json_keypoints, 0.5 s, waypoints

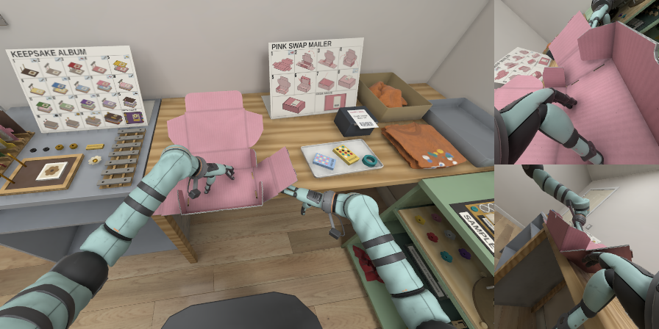R 433 -198 774, 31 43 -85, 49 69 53, 81, tips 12 -25 94, 18 104 94, 2 105 96. L 518 16 792, 2 -3 -100, -47 88 -4, 81, tips 12 12 103, 17 -87 105, 3 -89 104. Base. Head -8 43. Camera 143 -13 1350, 62 -10 -78, -14 -99 2
{"right": {"points": [395.3, -249.3, 876.1, 407.7, -232.4, 747.7, 457.5, -163.1, 801.1], "thumb": [12.4, -25.5, 93.9], "index": [17.6, 104.0, 94.3], "middle": [2.1, 105.3, 95.7]}, "left": {"points": [515.3, 19.7, 911.8, 494.5, 60.4, 789.9, 541.7, -28.4, 793.8], "thumb": [11.6, 12.0, 102.6], "index": [17.5, -87.0, 104.9], "middle": [3.0, -89.0, 104.4]}, "base": [0.0, 0.0, 0.000], "head": [-0.140, 0.753]}

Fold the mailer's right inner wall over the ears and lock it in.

{"right": {"points": [435.2, -216.8, 931.2, 431.1, -226.0, 801.5, 473.5, -140.4, 833.1], "thumb": [12.5, -14.4, 100.9], "index": [17.5, 91.1, 103.4], "middle": [3.8, 89.7, 105.1]}, "left": {"points": [515.5, 21.3, 902.4, 494.0, 62.1, 780.8, 540.9, -26.8, 784.2], "thumb": [12.5, 9.3, 103.8], "index": [17.5, -88.5, 104.4], "middle": [3.9, -89.2, 104.8]}, "base": [-0.1, 0.0, 0.000]}
